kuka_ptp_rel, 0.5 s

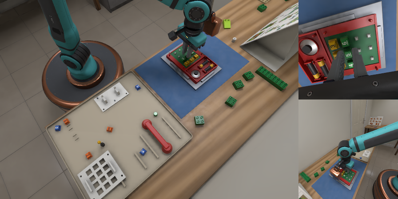R joints -19 6 103 0 71 -55, 672 210 62, 0 0 -100, -96 28 0, 17. Camera 846 -274 646, -27 33 -91, 81 59 -3

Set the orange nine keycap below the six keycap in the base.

PTP_REL {A1 10.34, A2 -7.48, A3 7.96, A4 -0.12, A5 -0.52, A6 9.02}
GRIP(27.9)
